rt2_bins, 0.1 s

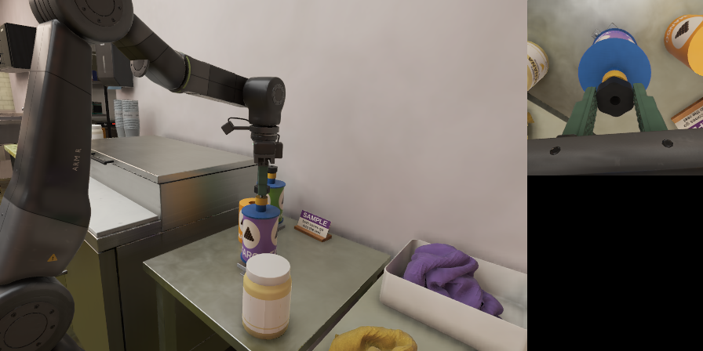R 527 -143 223, 0 0 -100, 86 50 0, 37. Base. Camera -89 -456 438, 86 43 -26, 46 -89 4

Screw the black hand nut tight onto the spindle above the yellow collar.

0 128 128 127 129 128 127 197 128 128 128
